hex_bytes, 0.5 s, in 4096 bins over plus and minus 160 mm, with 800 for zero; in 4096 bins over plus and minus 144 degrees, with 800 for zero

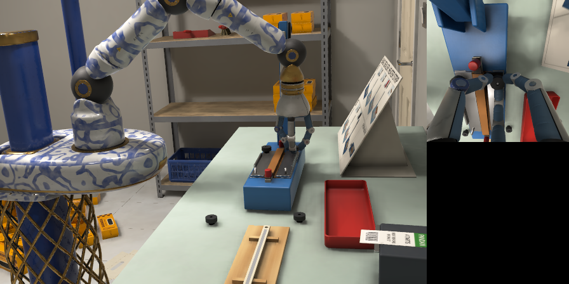R 187 408 1314, 0 100 6, 69 5 -72, 20, tips 0 -18 146, 15 9 146, -14 10 145. Base. Camera 1367, -2 28 96, 100 7 0

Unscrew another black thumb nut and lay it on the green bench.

80A8037FC7FD800470F70800800800800800800800800800800800800
